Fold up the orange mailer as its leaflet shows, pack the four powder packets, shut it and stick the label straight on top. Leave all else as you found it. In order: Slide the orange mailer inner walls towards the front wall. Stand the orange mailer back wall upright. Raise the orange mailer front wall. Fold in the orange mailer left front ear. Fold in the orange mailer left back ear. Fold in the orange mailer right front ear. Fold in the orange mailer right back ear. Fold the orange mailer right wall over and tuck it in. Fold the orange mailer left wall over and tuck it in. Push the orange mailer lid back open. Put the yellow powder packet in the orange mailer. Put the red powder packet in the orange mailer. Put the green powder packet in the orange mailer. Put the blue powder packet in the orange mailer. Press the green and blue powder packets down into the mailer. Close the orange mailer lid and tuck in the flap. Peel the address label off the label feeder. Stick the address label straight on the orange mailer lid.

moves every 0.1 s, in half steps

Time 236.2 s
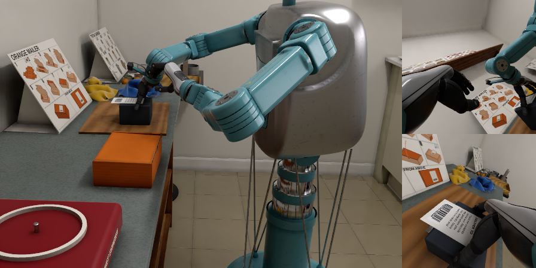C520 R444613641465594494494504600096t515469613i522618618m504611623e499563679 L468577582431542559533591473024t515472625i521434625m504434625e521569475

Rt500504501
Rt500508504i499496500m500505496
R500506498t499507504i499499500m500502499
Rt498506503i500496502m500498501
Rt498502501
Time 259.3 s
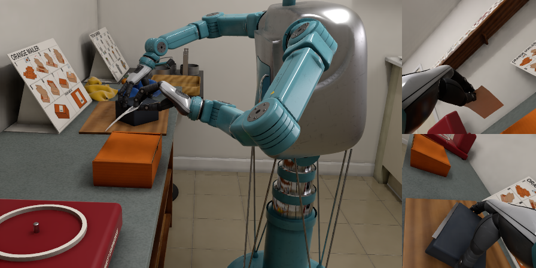C520 R444611640504600494424499435096t500482618i529611621m508612622e514544703 L461583534410543502543590500000t515457624i521447626m504446625e538572465

R498504502502548500500t516526507
R498504504502552498500t524525508i491480505m494485502
R498504504502554498500t527526508i490479505
R498504504502556498500t526526507i490478505m494485502
R498504504502556498500t523526506i491477505
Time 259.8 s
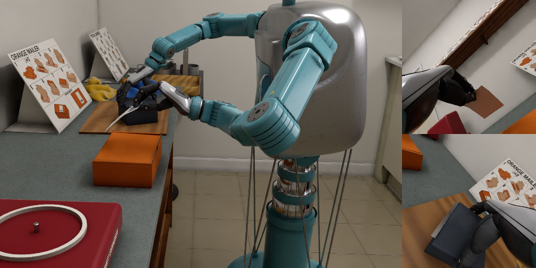C520 R444611640502600493406499465096t506482619i527611621m506612622e514545704 L461583534410543502543590500000t515457624i521447626m504446625e538572465

R498504504500556498500
R498504502500556500500e481506483
R500504502502558500500i493475506m498486502
R500504502502558498500
R500504502500556498500
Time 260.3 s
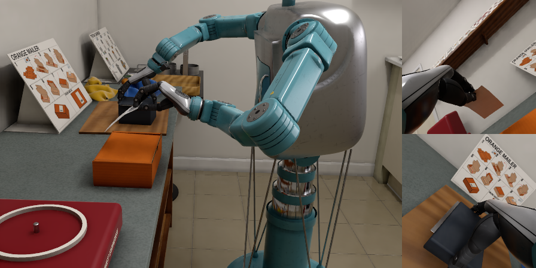C520 R444611640499600493401500511096t514482620i524613620m503612622e510547700 L461583534410543502543590500000t515457624i521447626m504446625e538572465

R500504502500556500500t514526504i493475506m499486502
R500504502500546500500
R500504502500530500500 Lt502486494m500505497
hold
hold
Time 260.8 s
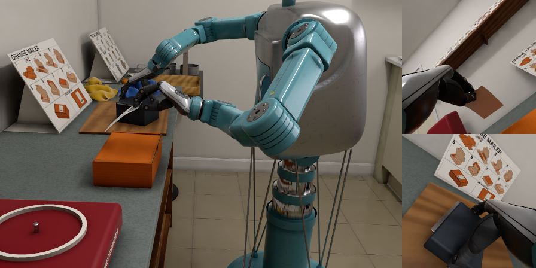C520 R444611640497600493407499536096t516483620i523613620m503612622e507549696 L461583534410543502543590500000t515457624i521447626m504446624e538572465

R498504502500528500500
R498504502498548500500
R500506502496556502500t511524504i493473506m501486502e473508466
R500506502494556502500
R500504502494556502500
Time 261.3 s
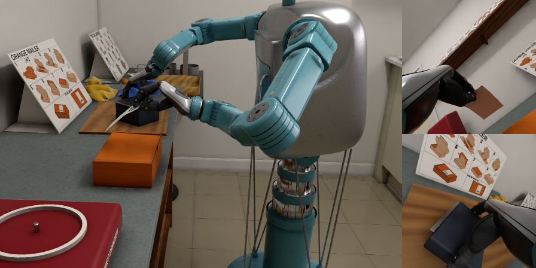C520 R444611640494599492421500561096t517483620i522613620m504612622e503550691 L461583534410543502543590500000t515457624i521447626m504446624e538572465

R502506502496556504500
R502506502496556504500
R502506502496556504500
R500506500496556504500
R500506500496556504500e479512460
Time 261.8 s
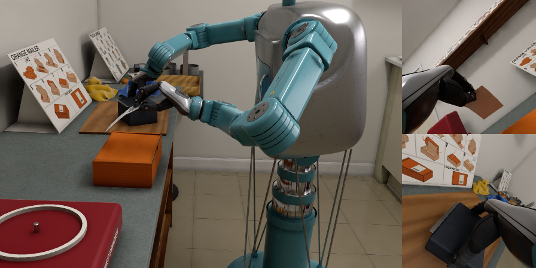C520 R444611640486599493452499588096t517483620i522613620m504612622e498554684 L461583534410543502543590500000t515457624i521447626m504446624e538572465

R502506500496556504500
R502506502496558504500
R502506500498558504500t509524504m500485502
R502506500498554504500
R502506500498536504500
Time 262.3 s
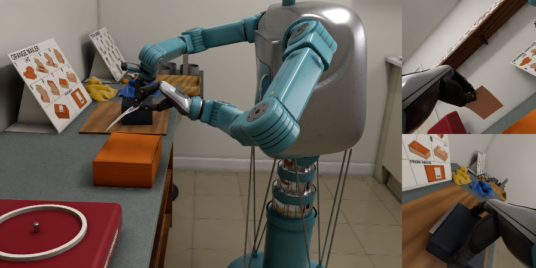C520 R444611640480598499492499600096t516483620i522613620m505613622e494557675 L461583534410543502543590500000t515457624i521447626m504446624e538572465

R500506500498520502500
hold
Rt512523504
Rt507522505i497480505m499488502
R500506502498508500500t502507502i498493502m500496501
R500506502498506500500t500499500i500501500m500501500
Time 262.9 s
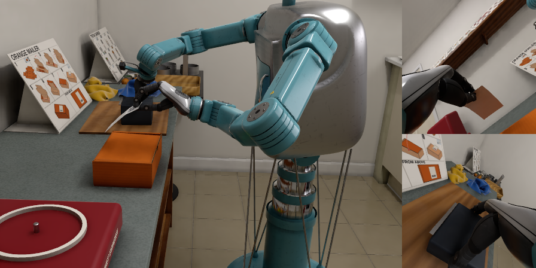C520 R444611640479598499495500600096t514483620i523614620m506613622e494558674 L461583534410543502543590500000t515457624i521447626m504446624e538572465

R500506500500504500500t500499499i499501499m500501499
R500500500500500500500t501499499i499502499m500502499
R500482500500498500500t501499499i499501499m500502498
R500460502498496500500t500496498i499505497m500505496e497472512
R502444502498488504500t502489493i499509492m499510492e498450522
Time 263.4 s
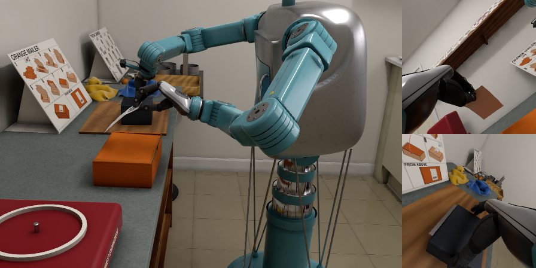C520 R444607640479598499493500600096t515479618i522617618m506617620e494555675 L461583534410543502543590499000t515457624i521447626m504446624e538572465

R500440502498478506500t501487491i499511490m499511491e502446528
R500440502499472508500t498491493i500508493m499509493
R502446502499470508500t499495494
R502468502498480506500
R500488500
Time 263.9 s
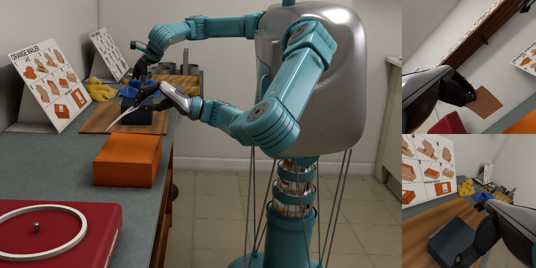C520 R444593640474596492472500596096t515466608i522628609m505629610e497546683 L461583534410543502543590499000t515457624i521447626m504446624e538572465

hold
hold
hold
Rt500502503i500497503m499499501
Rt501508508i500490509m499494505
Rt501514512i499480514m500487510
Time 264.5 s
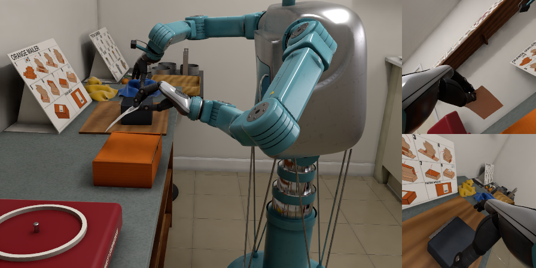C520 R444593640474596492472500596096t515468611i521625612m504627612e497546684 L461583534410543502543590499000t515457624i521447626m504446624e538572465

Rt498518512i500483511m500483512
Rt500516508i500487507m500488508
Rt500510504i500494503m500489506 Lt502487495i499512495
hold
Ri500498501
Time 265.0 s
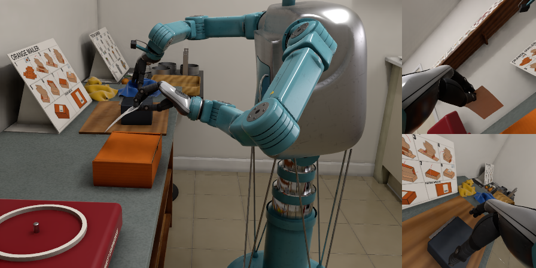C520 R444593640474596492472500596096t515487623i521607624m504608625e497546683 L461583534410543502543590500000t515458624i522448626m504446624e538572465

R500500496500496500500t500507502i500496502m500495501
R504496476504478498500t500509501i500495501m500494500
R508492453506458496500i500495501
R509490439508446495500i500494500m500495500
R509488437508444495500i500495500m500495500e493482490
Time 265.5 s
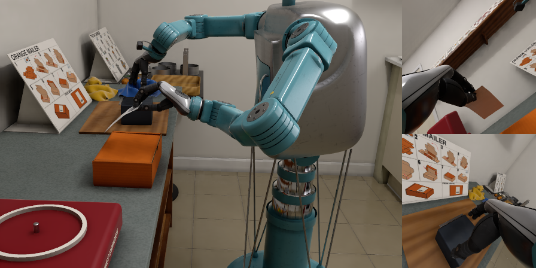C520 R446592631478597490448498585089t516497624i521600625m504601625e496545682 L461583534410543502543590500000t516458624i522448625m504446624e538572465

R509488439508444493500t500504501i500497501m500498501e493480490
R509488439508446493500t499500500i500499500m500497500e493482490
R509490439508446493500e493486489
R507490437508446493500e493486490
R509490437506444494500t500499500e493488489
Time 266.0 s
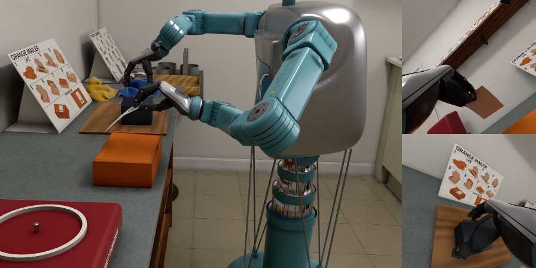C520 R448589615490599489413496549084t515497624i521596625m504597625e494540679 L461583534410543502543590500000t516458624i522448625m504446624e538572465

R509488437506444496500e493488487
R509488437506446496500e493488485
R507488439508446495500
R509490439508446493500
R509490437508446493500
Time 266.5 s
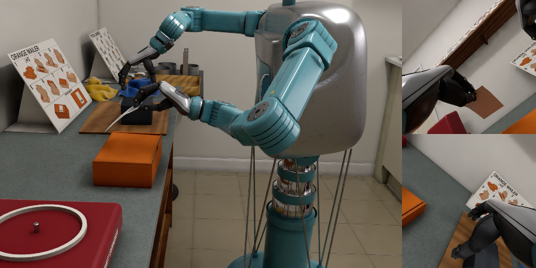C520 R451586599500600494400500500084t515497624i521596625m504597625e491537674 L461583534410543502543590500000t516458624i522448625m504446624e538572465

R509488437506446494500
R509488437506446496500
R509490437506444496500e490486469
R509490437508444493500
R509488437508446493500
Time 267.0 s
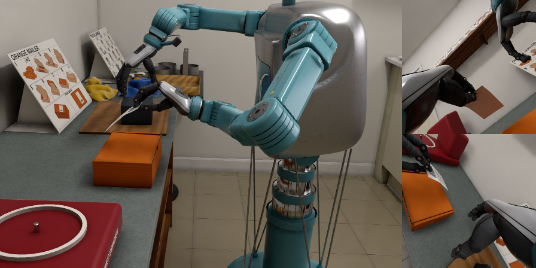C520 R454583582507600502413507452084t515497624i521596625m504597625e488534665 L461583534410543502543590500000t516458624i522448625m504446624e538572465

R511490437508446495500
R511490437506446496500
R509490441506448496500
R507494463504468498500
R503498488502488500500
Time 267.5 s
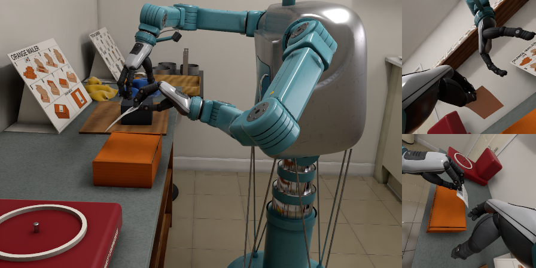C520 R457581567508599511442514420084t515497624i521596625m504597625e486534652 L461583534410543502543590500000t516458624i522448625m504446624e538572465

R500500500500498500500
hold
R500502500 L500504500
R500510502 L504522502
R502520502 L510542503498502500500
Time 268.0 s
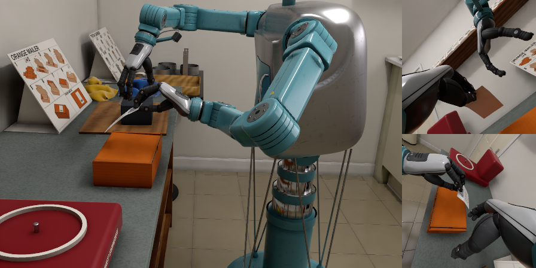C520 R457581567508599511443514419084t515497624i521596625m504597625e486534652 L461585535410543502543590499000t516458624i522448625m504446624e539572465

R502524500 L510548503
R502524500 L506544502500502500500
R502522502 L502534502
R504524502 L502528500i498513495m501505498
R504524500 L508526499
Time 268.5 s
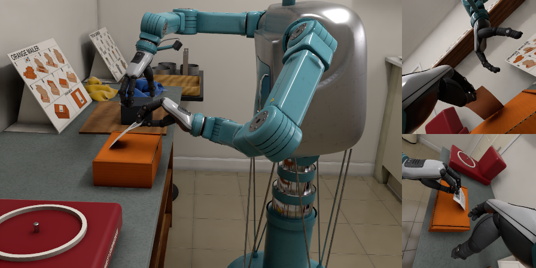C520 R457588568508599511442514419084t515497624i521596625m504597625e486538652 L463595535409542503542591498000t516458624i522448626m504446624e541577467

R502524500 L514530499
R502522500e500504500 L514532499e502508504
R504524502 L514534499500500498500
R504522500 L510532501500500494500
R502524494 L506532500499500490500
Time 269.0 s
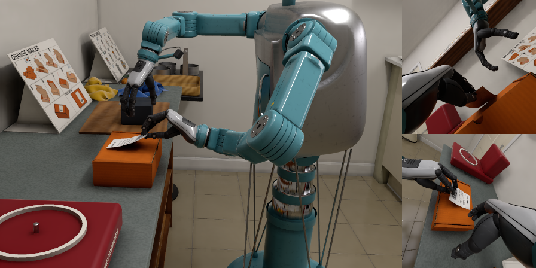C520 R458594568508599511442514419084t515497624i521596625m504597625e486540653 L466604535410544503544590498000t516458624i522449626m505446624e542579468

R493524464 L502520500
R485528435 L502508500500500496500
R482528417
R482526417 L500498498
R484528427
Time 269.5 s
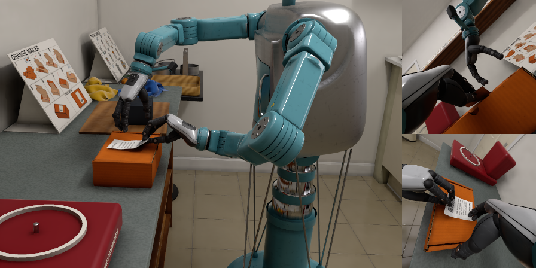C520 R455601552509599512443514419084t515497624i521596625m504597625e486545635 L467606535412547503547588498000t516458624i522449626m505446624e542579468

R488532443
R493532466
R499528488
R510518499e498502500
R524512502
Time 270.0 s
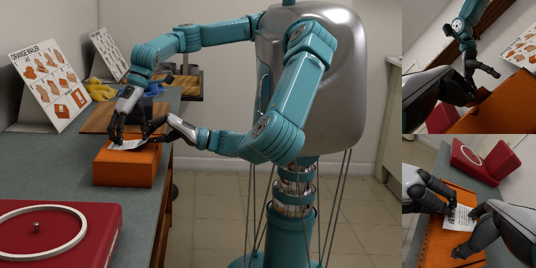C520 R454607544507599511442513419084t515497624i521596625m504596625e489548626 L467606535412547503547588498000t516458624i522449626m505447624e542579468

R532512502 Lt503485495
R534512501
R534512501504498496500
R532514502i502496501e502514504
R526514502m501499501e504522504
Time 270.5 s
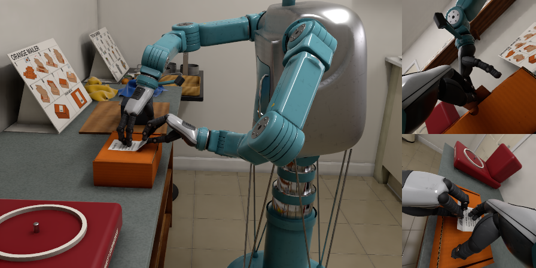C520 R461608543506599510442512419086t515497624i521598625m503598624e488549629 L467606535412547503547588498000t516459625i522449626m505447624e542579468

R522516502
R516516505m502498502
hold
Ri500501500
Rm503496502
Rm503495502 Lt502488496i498509496m500503499
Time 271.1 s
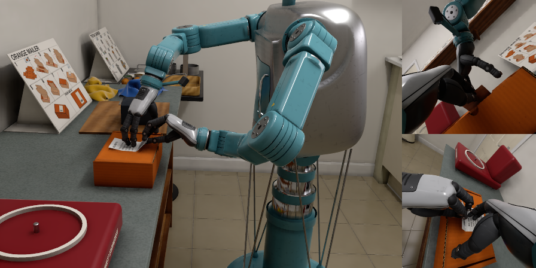C520 R463608544506599509442511419085t515497624i521596625m503599625e488551630 L467606535412547503547588498000t516459625i522449626m505447624e542579468

Rm503495502 L502496500t501496499i499503499m500501500
Rm503495502 L502492500t500501500i500499500m500499500
Rm503495502 L502490500t500501500
Rm502496502 L502490500t500501500i501498500m500497500
R506516504 L506488500t500500499i501497500m500497500
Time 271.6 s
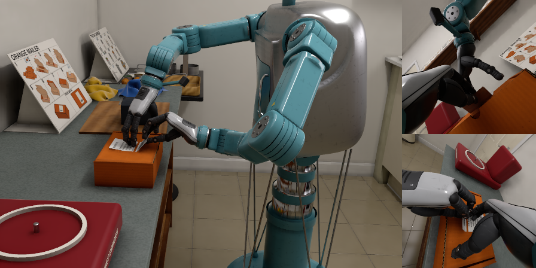C520 R463608543506599509442511419084t515497624i521597625m505596625e488550630 L467605535412547503547588498002t516464626i522448626m505446624e542579468

L510484499t500502498i500492500m500494500
L514482499t500504498i499491500m500492501
Rm500500501 L514482499t499501497m500494501
Rm499503501 Lt498497497
Rm499506501 Lt498493497
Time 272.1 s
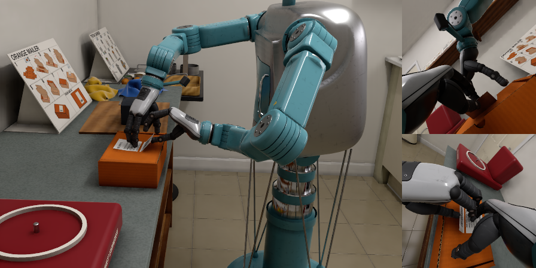C520 R464608543506599509443511419081t515497624i521597625m507589625e488551630 L469602535412547503547588498024t516477625i522438626m504438625e543578466

Rm499507501 Lt498490497
Rm498509501 Lt498489497
Rm498510501 L504496498t498488497
R494516506m497511501 L502494498t498487497
R489516507m497512501 L500490498t499487497
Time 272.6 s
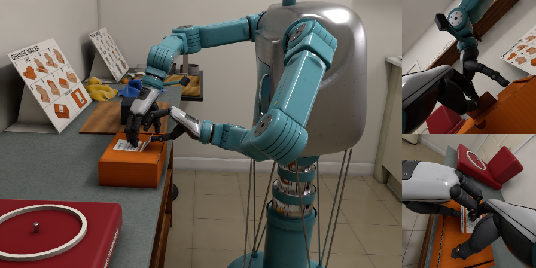C520 R464608543507599509443512418081t515497624i521597625m507590625e488551630 L469601535412547503547588498021t515473624i522438626m504438625e543578466

Rm496513500 L500486498t499487497
Rm496514500 L502484498t499487497
Rm495515500 L502482500t499486497
Rm496515500 L502480500t499485497
Rm496515500 L504478498t499484496
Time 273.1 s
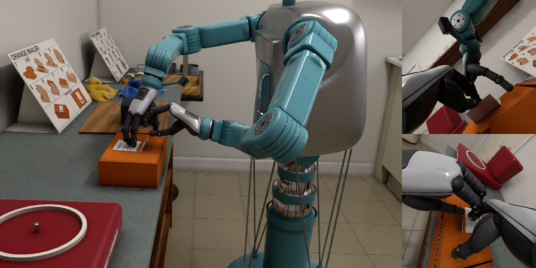C520 R463608543506599509443511419085t515497624i521597625m503597625e488551630 L469598535412547503547588498011t514464623i522438626m504438625e543577466

L502490498t500501501
L498496498t501508502
Lt501509503
Rm499509501
hold
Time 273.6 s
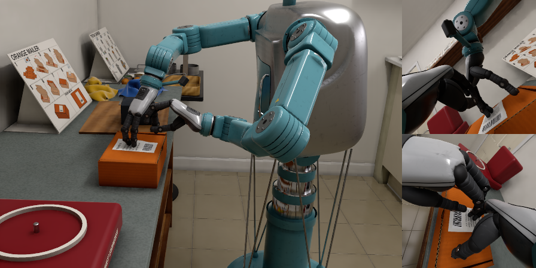C520 R463608543506599509443511419085t515497624i521597625m503598625e488551630 L469596535412547503547588498015t515468624i522438626m504438625e544576465

Lt500501500
Rm500509501
L496502498
L494504498e494496498
Rm500509501
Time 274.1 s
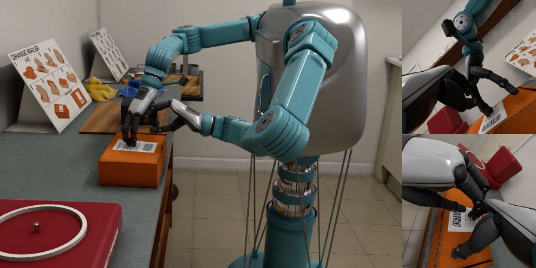C520 R463607543506599509443511419085t515497624i521597625m504597625e488551630 L469596535412547503547588498016t515468624i522438626m504438625e543576465

Rm500508501
hold
L498500498
L499496482500504498500
L502490452500510494500
L505486429499516492500
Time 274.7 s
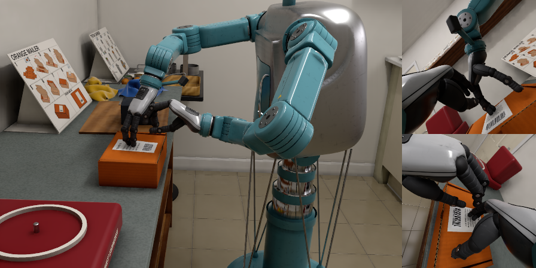C520 R462607543506599509443511419085t515497624i521597625m504597625e488551630 L469595531413549505549587496016t515469624i522438626m505438625e546571461

Rm499508501 L504484423499518492500
R504516506 L499484434499516492500
R517512507506504496500 L490484451500510494500
R527512506m500507500 L485484463500508496500
R532512504m501503500 L484484469498508498500
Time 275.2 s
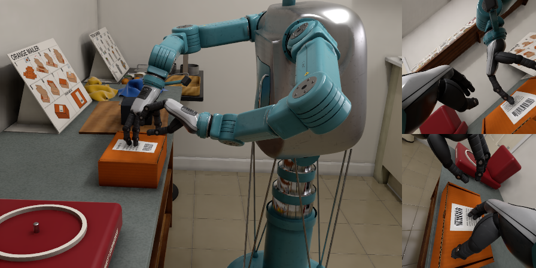C520 R465607544506599509441511420088t515497624i521597625m502604626e488550631 L468591516417554516553584489016t515469624i522438626m505438625e558554452

R534514501m503499500 L486484469498506498500
R534512501m503495501 L486484469500506496500
R536512503m504492501 L486482469500506496500
R536512503m503491502 L486482469500506496500
R536512503m503489502 L486482469500508496500
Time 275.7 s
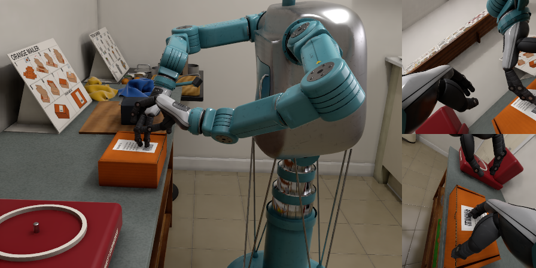C520 R473608544506599510441511420088t515497624i521597625m504604625e488551632 L465586508420556520554583485016t515469624i522438626m505438625e563547450

R534512501m502489502 L486484469500508496500
R528512502m502490501 L488488477
Rm501491501 L493494489
hold
Rm501494501
hold
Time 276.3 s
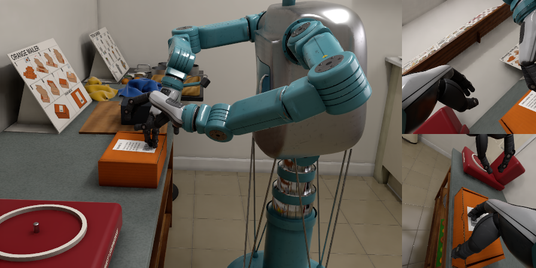C520 R478608543506599510441512420084t515497624i521597625m505595625e488552631 L463584503422558523555582483016t515469624i522438626m505438625e566544449

hold
R504510506m500496501
hold
L500500502
hold
Rm500497500
L500500500
hold
R502506504m499497501 Lt500503500i500498500m500498500
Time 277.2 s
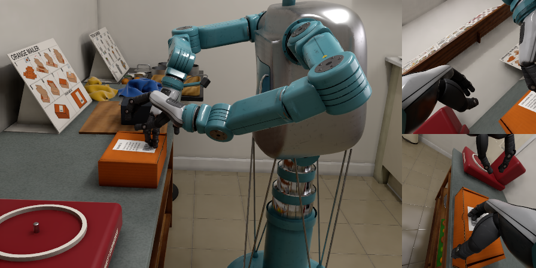C520 R478608544506599510441512420084t515497624i521597625m505596625e488552632 L463584504422558523555582483016t515469624i522438626m505438625e566544449

R502488504 L500496494500502500500t500508500i500492500m500492500
R503464508 L499490488t500513500i500487500m500487500
R502444522m500501500 L499488486498502498500t500517500i500483500m500484500
R505442542m500503500e489462541 L501488486498502498500t500518500i499482500m500483500
R505448570e489464569 L499488486t500516500i499485500m500485500
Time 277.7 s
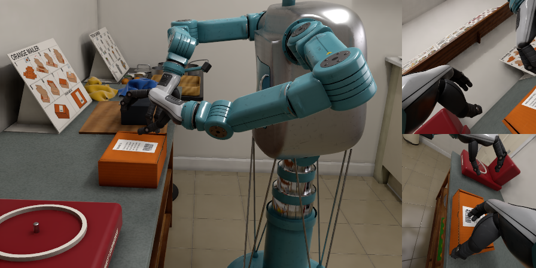C520 R479597550507599511442513420084t515497624i521597625m504595626e486546636 L463581501423559524556581481056t515488625i521417626m504418625e568542449

R505454590e495472589 L499488486500502500500
R508458598e501478596 L499488486
R508460600e508478598 L499488486500502498500
R508460600e514478599 L499490486500502498500
R508458600e522478599 L499488486
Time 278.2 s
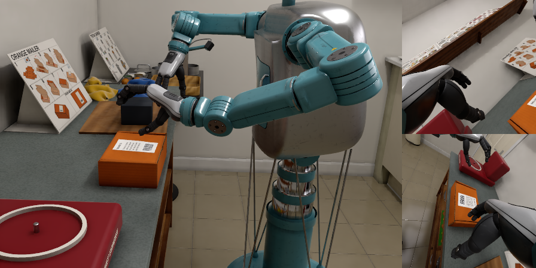C520 R481586576507599511441513420084t515497624i521597625m504596626e487540661 L463578497423559525556580480070t515496625i521411626m504411625e570540449

R508458600e530478598 L501488486500502500500
R507462594 L501488488
R505476560 L499494492
R502492522
hold
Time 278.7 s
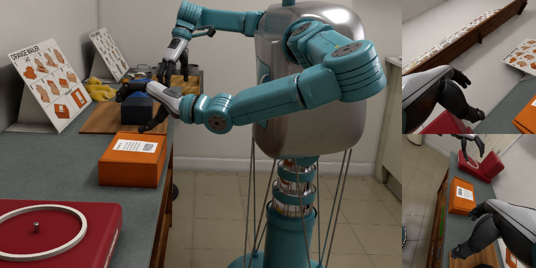C520 R482579592508599511442514420084t515497624i521597625m504596626e493536679 L463576495424559525556580480070t515496625i521411626m504411625e572538449

hold
hold
hold
L500500500
hold
